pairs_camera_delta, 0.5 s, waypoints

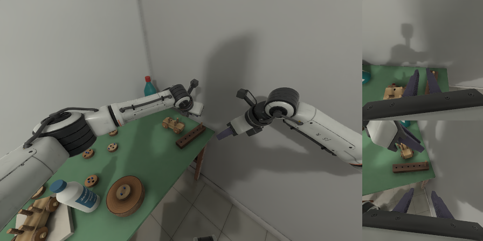R 196 60 531, -20 40 90, 89 -32 34, 59. L 70 -37 647, 30 17 94, 89 31 -34, 25. Base. Head -6 43. Camera 1262, 0 -73 -68

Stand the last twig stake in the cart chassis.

R: position x=+0 y=+0 z=+0 | L: position x=+45 y=+16 z=+7 rotation rx=-0.1 ry=+1.0 rz=+1.0 grip=+3 | base forward=+0 left=+0 turn_left=+0.0
